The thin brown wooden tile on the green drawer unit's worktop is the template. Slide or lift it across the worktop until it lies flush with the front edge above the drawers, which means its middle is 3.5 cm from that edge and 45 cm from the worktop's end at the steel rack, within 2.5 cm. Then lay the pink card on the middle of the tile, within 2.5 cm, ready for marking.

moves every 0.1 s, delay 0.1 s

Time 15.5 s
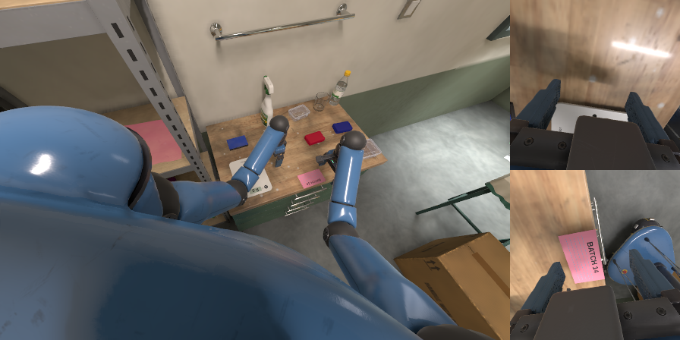C561 R583675346500600500534500406094e565639272 L523684374500600500534500406094e480642308

hold
hold
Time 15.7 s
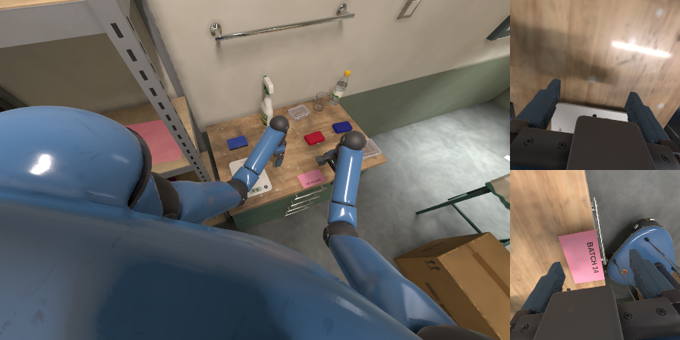C561 R583675346500600500534500406094e565639272 L523684374500600500534500406094e480642308

hold
hold
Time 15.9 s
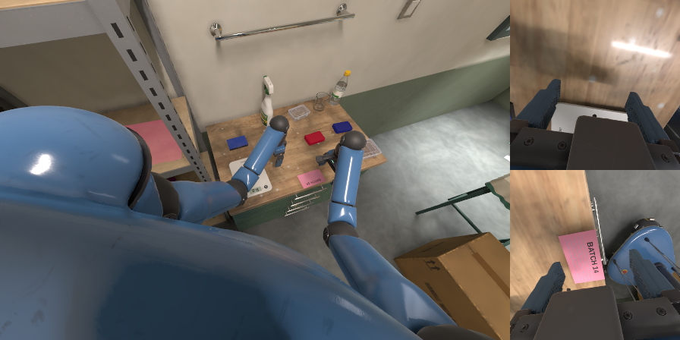C561 R583675346500600500534500406094e565639272 L523684374500600500534500406094e480642308

hold
hold
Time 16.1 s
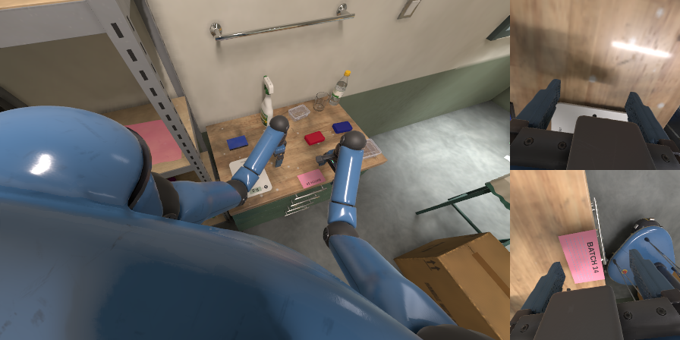C561 R583675346500600500534500406094e565639272 L523684374500600500534500406094e480642308

done
